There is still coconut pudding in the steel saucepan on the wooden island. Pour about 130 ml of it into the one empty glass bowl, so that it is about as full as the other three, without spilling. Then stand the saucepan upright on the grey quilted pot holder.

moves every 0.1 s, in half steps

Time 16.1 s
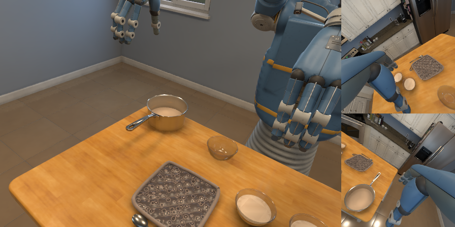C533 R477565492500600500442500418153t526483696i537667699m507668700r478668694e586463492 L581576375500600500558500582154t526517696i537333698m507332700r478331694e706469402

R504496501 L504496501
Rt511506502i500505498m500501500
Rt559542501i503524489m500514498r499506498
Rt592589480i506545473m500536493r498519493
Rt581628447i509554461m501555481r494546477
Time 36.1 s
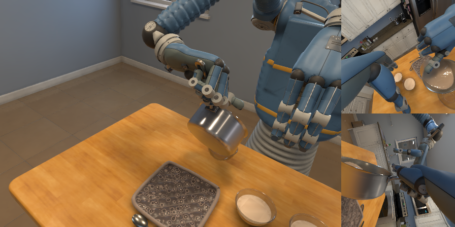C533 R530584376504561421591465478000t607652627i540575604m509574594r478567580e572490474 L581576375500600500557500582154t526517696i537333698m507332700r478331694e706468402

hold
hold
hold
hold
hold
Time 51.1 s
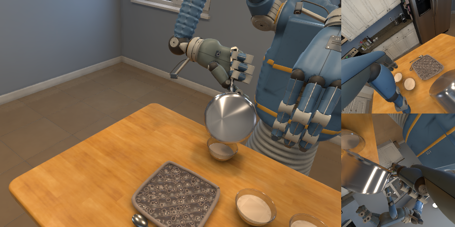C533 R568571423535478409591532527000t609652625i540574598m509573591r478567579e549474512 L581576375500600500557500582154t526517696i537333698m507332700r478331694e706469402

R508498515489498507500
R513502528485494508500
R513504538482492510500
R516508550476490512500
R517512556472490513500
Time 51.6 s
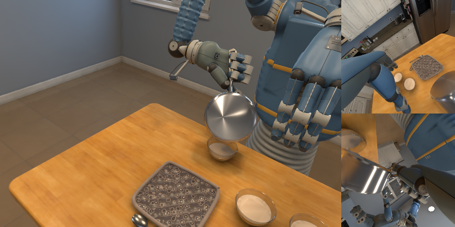C533 R569572428539471412589538527000t609652625i540574598m509573591r478567579e545477514 L581576375500600500557500582154t526517696i537333698m507332700r478331694e706469402

R515516558470488513500
R513520557470488513500
R509518549474490512500
R509514541478490511500
R509508529481494508500
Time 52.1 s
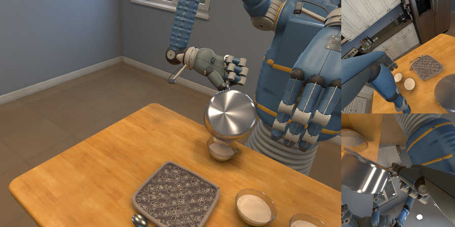C533 R571576440546458422585547525000t609652625i540574598m509572591r478567579e537485518 L581576375500600500557500582154t526517696i537333698m507332700r478331694e706469402

R509504521485496508500
R507500511489498507500
hold
hold
hold
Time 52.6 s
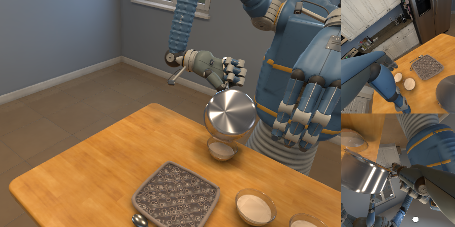C533 R572578443548455425584549524000t608652625i540574598m509572591r478567579e535487519 L581576375500600500557500582154t526517696i537333698m507332700r478331694e706469402

hold
R504492501493500504500
hold
hold
hold
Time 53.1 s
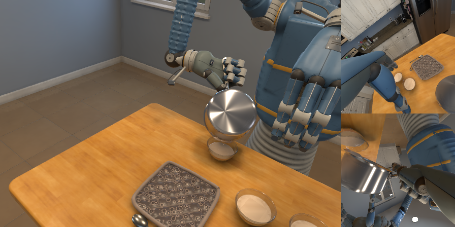C533 R572578443548455425584549524000t608652625i540574598m509572591r478567579e535488519 L581576375500600500557500582154t526517696i537333698m507332700r478331694e706469402

hold
hold
R506492499493500506500
hold
hold
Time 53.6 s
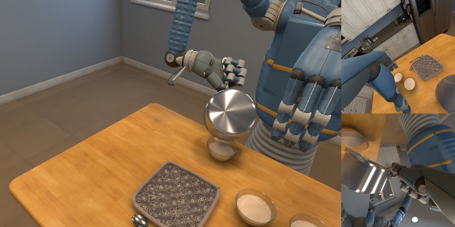C533 R572578443548454425583550524000t608652625i540574598m509572591r478567579e535488519 L581576375500600500557500582154t526517696i537333698m507332700r478331694e706469402

hold
R506498507491500504500
R508504515487500505500
R510510524481500508500
R511514528479500509500
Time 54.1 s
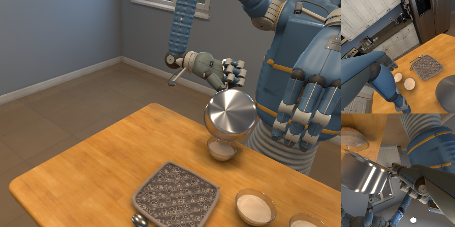C533 R572579445549452427583551521000t608652625i540574598m509572591r478567579e533490520 L581576375500600500557500582154t526517696i537333698m507332700r478331694e706469402

R510514526481500508500
R511510520483500508500
R509502512
Rm500501497
hold
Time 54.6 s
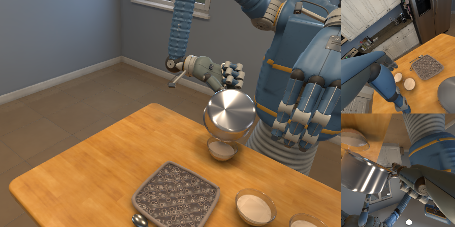C533 R573582449549447431582554517000t608653625i540574598m509572591r478567579e530494522 L581576375500600500557500582154t526517696i537333698m507332700r478331694e706469402

hold
hold
hold
hold
hold
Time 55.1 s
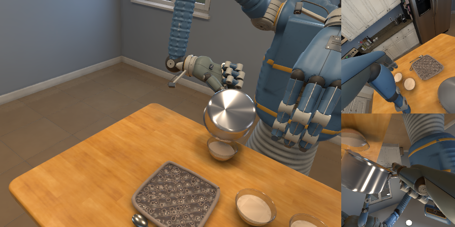C533 R573582450550448431582555517000t608653625i540574598m509572590r478567579e530493522 L581576375500600500557500582154t526517696i537333698m507332700r478331694e706469402

hold
hold
hold
hold
R504492499493500504500
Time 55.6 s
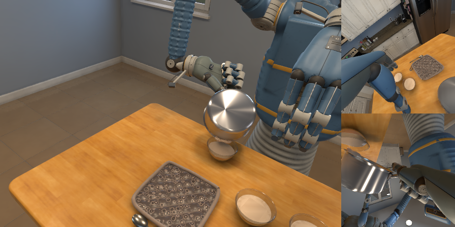C533 R573582450550448431582555517000t608653625i540574598m509572590r478567579e530493522 L581576375500600500557500582154t526517696i537333698m507332700r478331694e706469402

hold
hold
hold
hold
hold
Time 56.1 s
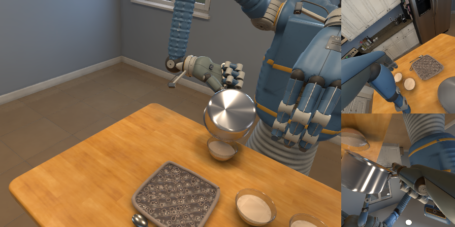C533 R573582449550447431582555517000t608653625i540574598m509572590r478567579e530494522 L581576375500600500557500582154t526517696i537333698m507332700r478331694e706469402

hold
hold
hold
hold
hold
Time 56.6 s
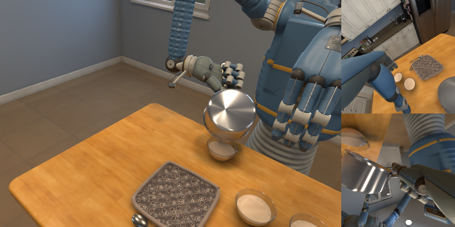C533 R573582449550447431582555517000t608653625i540574598m509572590r478567579e530494522 L581576375500600500557500582154t526517696i537333698m507332700r478331694e706469402

hold
R503488493499500504500
R501480485503500503500
R498472474508500500500
R498464464514500499500
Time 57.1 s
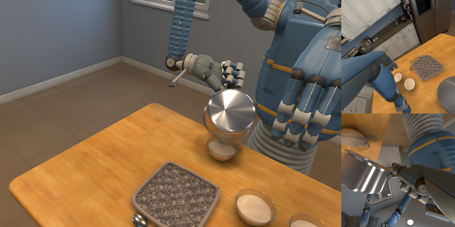C533 R573580448549450429582553519000t608653625i540574598m509572590r478567579e532491521 L581576375500600500557500582154t526517696i537333698m507332700r478331694e706469402

R495458452519502495500
R494456440523506495500
R494454430527512494500e551456462
R492454422531514493500e555454461
R489458418533516490500e557456460
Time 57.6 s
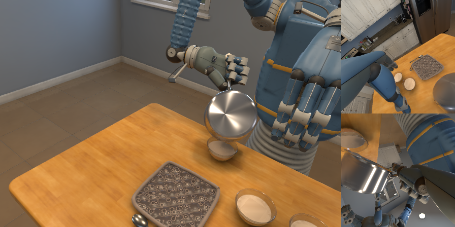C533 R571574434544464418586543526000t608653625i540574598m509572590r478567579e542481515 L581576375501600500557500582154t526517696i537333698m507332700r478331694e706469402

R485462415534518488500e550464466
R481468416534518488500e546474467
R475474418534518486500e541480466
R471480420534518486500e537486465
R470484425533518484500e533492464
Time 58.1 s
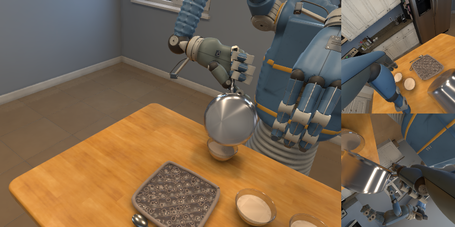C533 R566570416531485406593526526000t608652625i540574598m509572590r478567579e552473509 L581576375501600500557500582154t526517696i537333698m507332700r478331694e706469402

R467490428535518484500e527498465
R466496432535518484500e522504464
R462500435535518482500e518510463
R461504437535518482500e514516462
R458508442535518482500e510520463
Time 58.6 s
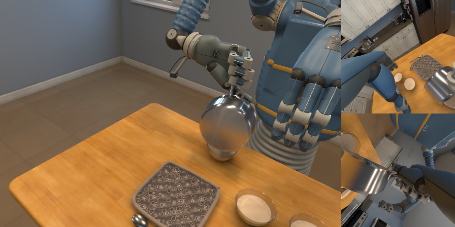C533 R557572401520507402598507521000t609652625i540574598m509572590r478567579e558473503 L581576375500600500557500582154t526517696i537333698m507332700r478331694e706469402

R457506446533518482500e506522464
R458504452529518483500r500501498e503524467
R461500458525516484500e499524469
R468500466522514487500e496524474
R473498473520510487500e495524479
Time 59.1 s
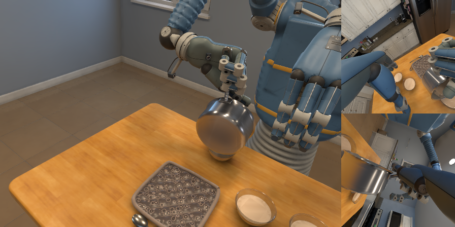C533 R549575391513524404599491511000t609652625i540574598m509572590r478567579e559476497 L581576375500600500557500582154t526517696i537333698m507332700r478331694e706468402

R479498482516508490500e495522481
R485496487513508493500e496520482
R490496494e496516484
Re497512488
hold
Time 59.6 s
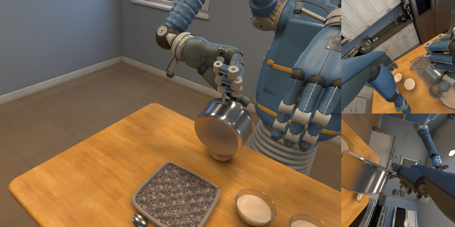C533 R545576388511530405599485506000t609652625i540574598m509572590r478567579e559477496 L581576375500600500557500582154t526517696i537333698m507332700r478331694e706469402

R505494503506502501500
R504494501508500498500i500501497
R504492501510500498500
R502492501510500498500
hold
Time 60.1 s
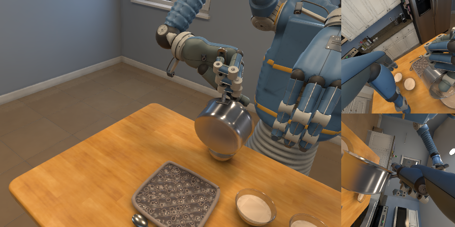C533 R545576388511532406599484506000t609652625i540574598m509572590r478567579e560477496 L581576375500600500557500582154t526517696i537333698m507332700r478331694e706469402

R505494503508500498500
R505494503
hold
hold
hold
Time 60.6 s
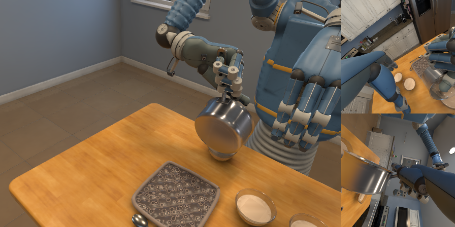C533 R545576388511533406598484505000t609652625i540574598m509572590r478567579e560477496 L581576375500600500557500582154t526517696i537333698m507332700r478331694e706469402

hold
hold
hold
R505492503506500499500
hold
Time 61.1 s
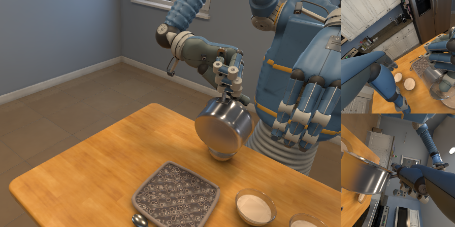C533 R545576388511533406598483505000t609652625i540574598m509572590r478567579e560477496 L581576375500600500557500582154t526517696i537333698m507332700r478331694e706469402

hold
hold
R497494497508502498500
R489494488511504495500
R474498477518506490500
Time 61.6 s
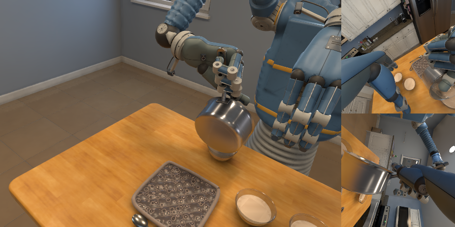C533 R544576387510535407598482504000t609652625i540574598m509572590r478567579e560477495 L581576375500600500557500582154t526517696i537333698m507332700r478331694e706469402

R462502468521508485500
R445508459526512480500
R436516453530514477500
R436520455533514474500
R444524462534514472500
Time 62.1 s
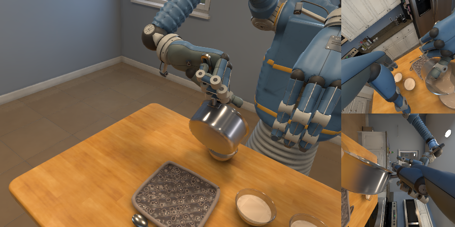C533 R533581379511549413595469494000t609651626i540574598m509572590r478567579e556487490 L581576375500600500557500582154t526517696i537333698m507332700r478331694e706468402

R452524468536516471500
R455524473536518471500
R451526474535522473500
R445528476535526473500
R440534479533530474500r500501498
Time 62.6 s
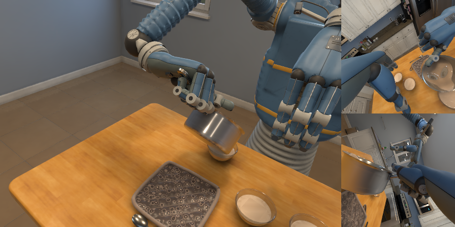C533 R522589372513565425586455476000t609651626i540574598m509572590r478567579e551499484 L581576375500600500557500582154t526517696i537333698m507332700r478331694e706468402

R438538481533532472500
R441544485530530470500
R443548486530530469500
R444552490527530467500
R447554494525530466500
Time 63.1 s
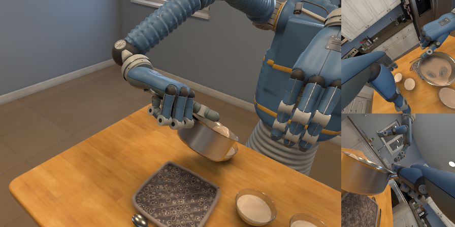C533 R509600369514576437569447451000t609651626i540574599m508572590r478567579e546513482 L581576375500600500557500582154t526517696i537333698m507332700r478331694e706468402

R450556497522530464500
R455558500518530463500
R460558503516532461500
R463558509512534462500
R468556512509534461500
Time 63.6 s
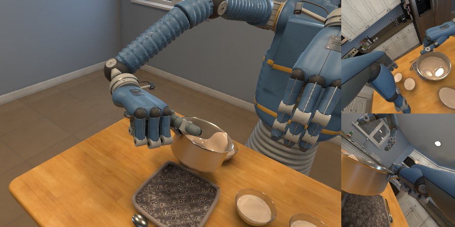C533 R499614368521579442545440434000t609651627i540573599m508572590r478567579e540529483 L581576375500600500557500582154t526517696i537333698m507332700r478331694e706468402

R470554513506536462500
R471548515504538464500e472564523 Le484514491
R471542515503540467500
R467528516502542475500
R465514518502546483500
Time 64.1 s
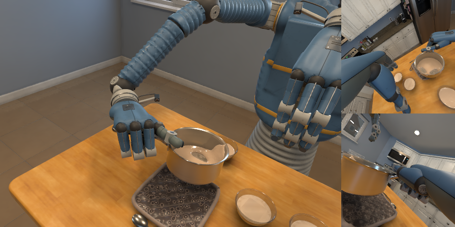C533 R493625369522575438516434426000t609651627i540573599m508572590r478567579e536533487 L581576375500600500557500582154t526517696i537333698m507332700r478331694e707468402

R465506518502546489500
R468506520502546491500
R474510520504544493500
R477514518504540493500
R483512516504534493500
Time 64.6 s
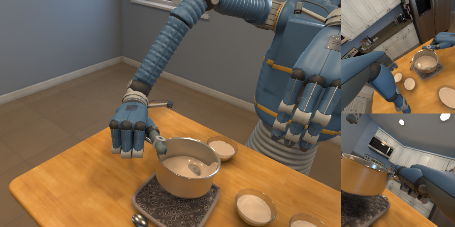C533 R483630372501574433488433427000t609651627i540573599m508572590r478567579e535523491 L581576375500600500557500582154t526517696i537333698m507332700r478331694e706468402

R489508513503528493500
R496504509502520491500
R499500506500514492500
R503496503500508492500
hold
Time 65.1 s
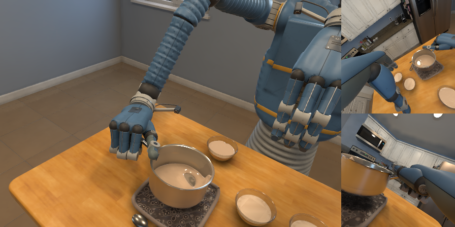C533 R480633374490575434477434429000t609651627i540573599m508572590r478567579e536520490 L581576375500600500557500582154t526517696i537333698m507332700r478331694e706468402

hold
hold
hold
R507488503497500488500
R507488503497500486500
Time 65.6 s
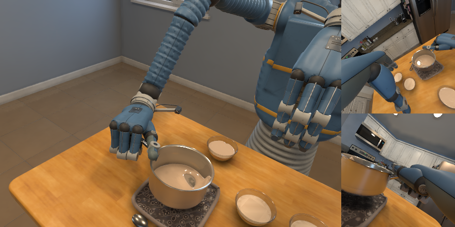C533 R480633374489575434477434428000t609651627i540573599m508572590r478567579e537520490 L581576375500600500557500582154t526517696i537333698m507332700r478331694e706468402

hold
R505490503497498486500
hold
R505490503495500489500
R505490503495500489500
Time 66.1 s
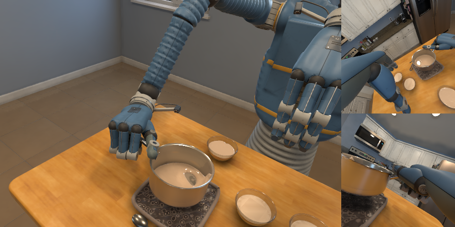C533 R480633374492574434475434429000t609651627i540573599m508572590r478567579e536521491 L581576375500600500557500582154t526517696i537333698m507332700r478331694e706468402

hold
hold
hold
hold
hold
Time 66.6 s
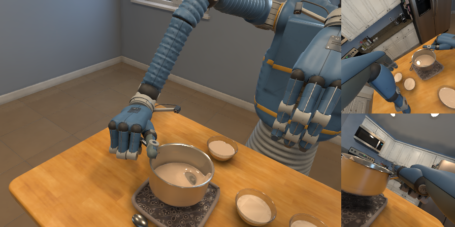C533 R480633374492574433475433430000t609651627i540573599m508572590r478567579e535521491 L581576375500600500557500582154t526517696i537333698m507332700r478331694e706468402

hold
hold
hold
hold
hold
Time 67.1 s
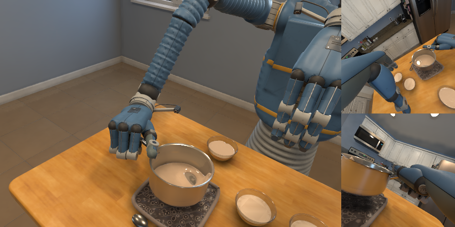C533 R480633374492574433475433430000t609651627i540573599m508572590r478567579e535521491 L581576375500600500557500582154t526517696i537333698m507332700r478331694e706468402

hold
hold
hold
hold
hold
